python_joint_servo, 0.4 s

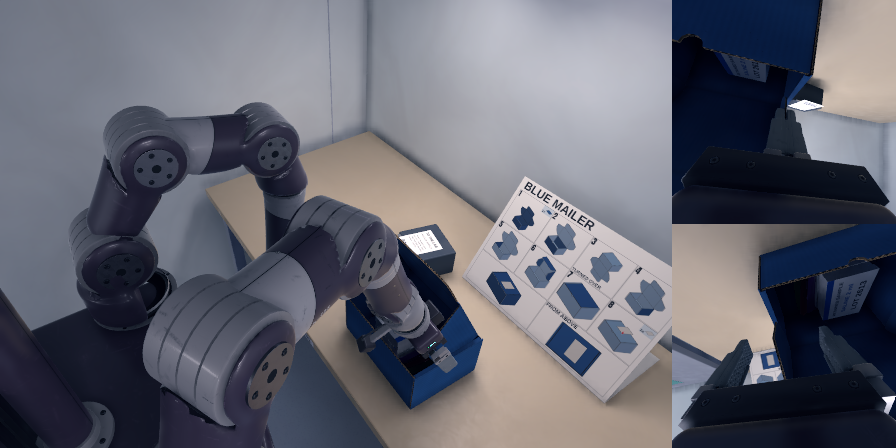R joints -25 21 64 69 -88 11 115, 499 -33 179, 47 0 -89, 6 100 3, 94. L joints -2 32 58 96 3 -58 2, 489 182 169, 79 1 -61, -3 100 -2, 2. Torso joints 906. Base. Camera 77 -409 951, 38 65 -66, 85 -53 -3
right.servo_j([-0.437, 0.369, 1.123, 1.197, -1.542, 0.198, 2.005])
right.gripper.move(0.094)
left.servo_j([-0.039, 0.564, 1.009, 1.671, 0.052, -1.018, 0.035])
left.gripper.move(0.002)
torso.move(0.906)
base.move(0.000, 0.000, 0.000)

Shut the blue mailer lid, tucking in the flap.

right.servo_j([-0.445, 0.295, 0.994, 1.415, -1.526, 0.194, 1.848])
left.servo_j([-0.039, 0.566, 1.011, 1.668, 0.052, -1.024, 0.038])
left.gripper.move(0.000)
